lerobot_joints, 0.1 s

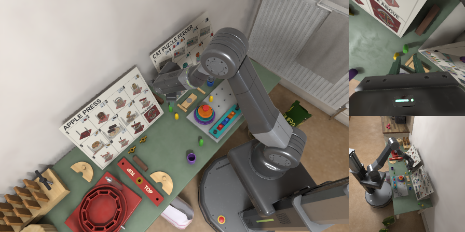R joints -37 49 86 1 44 -29, 510 257 99, 0 1 -100, 91 -41 0, 33. Torso joints 434. Base. Camera -38 448 1068, 43 -15 -89, -39 -92 -3
{"j1.pos": -36.8, "j2.pos": 49.0, "j3.pos": 86.0, "j4.pos": 0.6, "j5.pos": 44.3, "j6.pos": -29.4, "grip.pos": 30, "t1.pos": 434.3, "forward.pos": 0.0, "left.pos": 0.0, "turn_left.pos": 0.0}

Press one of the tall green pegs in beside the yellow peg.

{"j1.pos": -37.6, "j2.pos": 50.9, "j3.pos": 84.6, "j4.pos": 0.5, "j5.pos": 44.3, "j6.pos": -28.0, "grip.pos": 30, "t1.pos": 434.4, "forward.pos": 0.0, "left.pos": 0.0, "turn_left.pos": 0.0}
